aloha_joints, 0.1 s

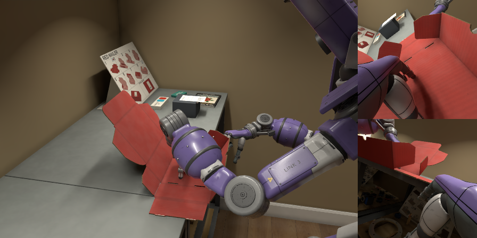R joints 33 23 7 97 88 -61 -52, 500 -171 737, 23 59 -77, 67 48 56, 55, tips 15 -2 125, 15 93 127, 6 43 74, -10 40 66. L joints 77 27 -30 88 68 -86 -39, 566 105 813, 1 0 -100, -32 95 -1, 70, tips 15 11 122, 15 -103 125, 6 -44 75, -10 -41 66. Torso joints 328. Base. Camera 152 1011 1385, 40 -84 -37, -90 -43 0
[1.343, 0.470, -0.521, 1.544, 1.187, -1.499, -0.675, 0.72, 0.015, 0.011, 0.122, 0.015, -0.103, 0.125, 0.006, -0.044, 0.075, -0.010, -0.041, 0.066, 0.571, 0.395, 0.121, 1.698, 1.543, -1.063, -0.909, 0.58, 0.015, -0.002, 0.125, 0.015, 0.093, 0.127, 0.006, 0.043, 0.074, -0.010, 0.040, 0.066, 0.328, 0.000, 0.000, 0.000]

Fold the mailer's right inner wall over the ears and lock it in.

[1.310, 0.474, -0.515, 1.531, 1.190, -1.472, -0.701, 0.57, 0.019, 0.009, 0.122, 0.015, -0.091, 0.127, 0.006, -0.044, 0.075, -0.010, -0.041, 0.066, 0.596, 0.410, 0.126, 1.749, 1.500, -1.077, -0.813, 0.59, 0.014, -0.003, 0.125, 0.015, 0.097, 0.125, 0.006, 0.044, 0.074, -0.010, 0.041, 0.066, 0.328, 0.000, 0.000, 0.000]
